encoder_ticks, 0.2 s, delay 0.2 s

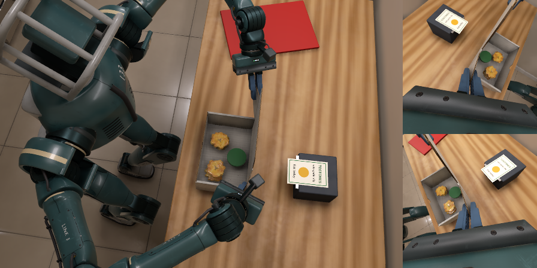R joints 110 49 -96 93 -54 65 -36, 514 -127 174, 15 63 -76, 97 -23 1, 6. L joints 126 57 -112 109 -59 54 -17, 478 148 172, 30 -56 -77, -88 -47 0, 5. Torso joints 286. Base. Camera 478 -412 1098, -11 39 -91, 96 28 0
3298,2604,958,3102,1433,2786,1635,6,3482,2693,771,3287,1378,2660,1859,5,286,0,0,2048

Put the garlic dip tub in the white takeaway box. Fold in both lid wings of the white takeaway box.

3446,2630,833,3331,1147,2640,2243,8,3642,2621,653,3454,1062,2611,2542,7,286,0,0,2048
